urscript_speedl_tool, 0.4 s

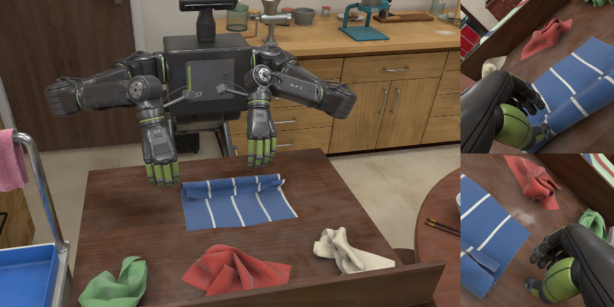R -142 615 841, 3 99 12, 34 10 -94, 20, tips 15 29 124, 21 64 125, 4 64 125, -13 65 122, -27 67 109. L 67 624 936, -4 99 -14, -7 14 99, 20, tips 15 -29 124, 21 -65 125, 4 -65 125, -13 -65 122, -27 -67 109. Base. Camera 1496, 1 54 84, 100 -1 0

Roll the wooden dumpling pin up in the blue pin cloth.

speedl(in_tool([-0.109, -0.010, -0.019, -0.14, -0.11, -0.18]), a=5) # right
rq_move(202) # right
set_thumb([0.000, 0.000, 0.000]) # right
set_index([0.000, 0.000, 0.000]) # right
set_middle([0.000, 0.000, 0.000]) # right
set_ring([0.000, 0.000, 0.000]) # right
set_little([0.000, 0.000, 0.000]) # right
speedl(in_tool([0.090, 0.059, 0.016, 0.49, -0.03, 0.20]), a=5) # left
rq_move(201) # left
set_thumb([0.000, 0.000, 0.000]) # left
set_index([0.000, 0.000, 0.000]) # left
set_middle([0.000, 0.000, 0.000]) # left
set_ring([0.000, 0.000, 0.000]) # left
set_little([0.000, 0.000, 0.000]) # left
set_base([0.000, 0.000, 0.000])
